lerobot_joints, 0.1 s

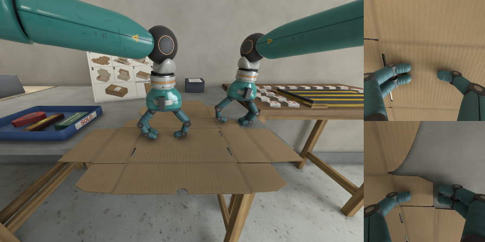R joints 88 40 -71 55 -92 77 -59, 620 -178 3, 0 9 -100, 1 -100 -9, 48, tips 0 -33 130, 12 31 130, -12 32 131. L joints 91 34 -77 77 -99 80 -26, 529 47 3, 1 1 -100, 1 -100 -1, 47, tips 0 32 130, 12 -32 131, -12 -32 131. Torso joints 447. Base. Head 0 26. Camera 194 0 219, 90 0 -44, 0 -100 0
{"right_j1.pos": 87.5, "right_j2.pos": 40.1, "right_j3.pos": -70.9, "right_j4.pos": 54.5, "right_j5.pos": -91.9, "right_j6.pos": 77.4, "right_j7.pos": -59.0, "right_grip.pos": 38, "right_thumb_x.pos": 0.0, "right_thumb_y.pos": -33.0, "right_thumb_z.pos": 129.6, "right_index_x.pos": 11.5, "right_index_y.pos": 31.4, "right_index_z.pos": 130.4, "right_middle_x.pos": -11.5, "right_middle_y.pos": 32.0, "right_middle_z.pos": 130.7, "left_j1.pos": 91.0, "left_j2.pos": 33.5, "left_j3.pos": -77.3, "left_j4.pos": 77.3, "left_j5.pos": -99.4, "left_j6.pos": 80.1, "left_j7.pos": -26.3, "left_grip.pos": 37, "left_thumb_x.pos": 0.0, "left_thumb_y.pos": 32.3, "left_thumb_z.pos": 129.7, "left_index_x.pos": 11.5, "left_index_y.pos": -32.0, "left_index_z.pos": 130.8, "left_middle_x.pos": -11.5, "left_middle_y.pos": -32.0, "left_middle_z.pos": 130.5, "t1.pos": 447.1, "forward.pos": 0.0, "left.pos": 0.0, "turn_left.pos": 0.0, "pan.pos": 0.0, "tilt.pos": 26.3}

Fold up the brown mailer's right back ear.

{"right_j1.pos": 87.9, "right_j2.pos": 38.9, "right_j3.pos": -71.0, "right_j4.pos": 53.2, "right_j5.pos": -91.9, "right_j6.pos": 77.4, "right_j7.pos": -59.2, "right_grip.pos": 38, "right_thumb_x.pos": 0.0, "right_thumb_y.pos": -32.5, "right_thumb_z.pos": 129.1, "right_index_x.pos": 11.5, "right_index_y.pos": 32.5, "right_index_z.pos": 130.6, "right_middle_x.pos": -11.5, "right_middle_y.pos": 32.8, "right_middle_z.pos": 131.5, "left_j1.pos": 89.9, "left_j2.pos": 33.0, "left_j3.pos": -77.7, "left_j4.pos": 76.2, "left_j5.pos": -100.0, "left_j6.pos": 78.4, "left_j7.pos": -27.2, "left_grip.pos": 39, "left_thumb_x.pos": 0.0, "left_thumb_y.pos": 35.3, "left_thumb_z.pos": 131.7, "left_index_x.pos": 11.5, "left_index_y.pos": -30.5, "left_index_z.pos": 133.7, "left_middle_x.pos": -11.5, "left_middle_y.pos": -31.4, "left_middle_z.pos": 134.4, "t1.pos": 445.7, "forward.pos": -0.1, "left.pos": 0.1, "turn_left.pos": 0.0, "pan.pos": -0.1, "tilt.pos": 26.3}
